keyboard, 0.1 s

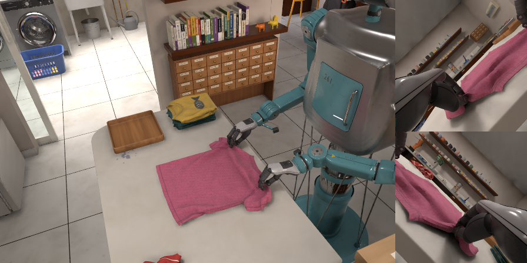R 95 875 1025, -51 83 -24, -74 -56 -38, 0, tips 18 45 122, 20 56 126, 4 51 124. L 185 875 782, -54 83 -16, 81 56 19, 0, tips 16 -45 122, 17 -58 125, 3 -52 123. Base. Camera 899, -4 61 79, 100 7 0

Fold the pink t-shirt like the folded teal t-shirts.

-
